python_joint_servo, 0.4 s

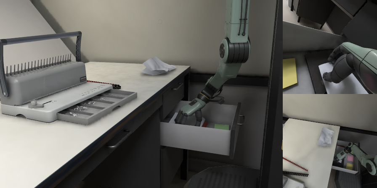R joints 67 -8 67 41 -77 -122, 278 -132 44, 7 5 -100, 77 64 8, 46, tips 19 23 149, 27 89 150, 5 88 150, -16 89 145. Torso joints 588. Camera -13 1172 619, 37 -89 -27, -92 -38 -3
arm.servo_j([1.165, -0.133, 1.169, 0.714, -1.347, -2.138])
arm.gripper.move(0.046)
arm.move_thumb(0.019, 0.023, 0.149)
arm.move_index(0.027, 0.089, 0.150)
arm.move_middle(0.005, 0.088, 0.150)
arm.move_ring(-0.016, 0.089, 0.145)
torso.move(0.588)

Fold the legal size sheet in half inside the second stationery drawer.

arm.servo_j([1.246, -0.161, 1.324, 0.723, -1.478, -2.074])
arm.move_ring(-0.016, 0.088, 0.145)
